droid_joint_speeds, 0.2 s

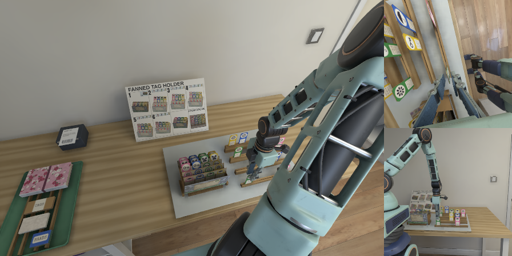R joints 60 36 25 127 -37 24 -95, 325 -234 105, 0 0 -100, -100 0 0, 20. Torso joints 444. Base. Head -15 45. Camera -2 114 782, 68 -18 -71, -26 -97 0

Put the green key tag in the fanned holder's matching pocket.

[0.00, 0.00, 0.00, 0.00, 0.00, 0.00, 0.00, 1.00, 0.000, 0.000, 0.000, 0.00, 0.00, 0.00]
